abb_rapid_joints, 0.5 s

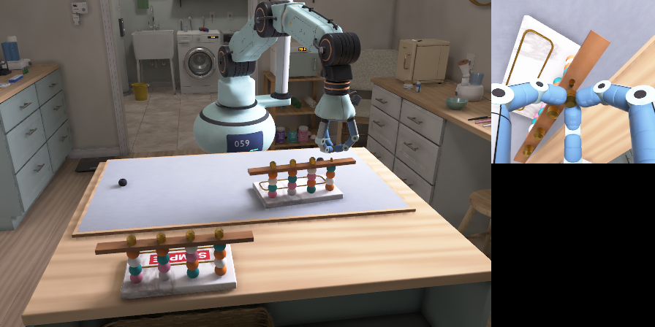R joints -4 53 46 0 76 8, 672 51 135, 0 0 -100, 100 -6 0, 10, tips 0 -16 132, 10 6 132, -10 6 132. Torso joints 317. Base. Camera 1562 -448 516, -88 27 -38, 30 95 -1
MoveAbsJ [-4.4,53.4,46.0,-0.4,76.0,8.1], vmax, fine, tool0;
g_MoveTo 10.1;
Set_thumb [0.0,-16.1,131.8];
Set_index [9.7,6.0,132.0];
Set_middle [-10.2,5.6,132.2];
Set_torso [317.0];
Set_base [0.0,0.0,0.0];

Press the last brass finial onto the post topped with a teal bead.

MoveAbsJ [-4.5,54.0,47.9,-0.4,73.5,8.2], vmax, fine, tool0;
g_MoveTo 0.0;
Set_thumb [0.0,-7.0,125.8];
Set_index [-2.2,-1.0,122.9];
Set_middle [1.9,-2.4,122.1];
Set_base [0.0,0.2,0.0];
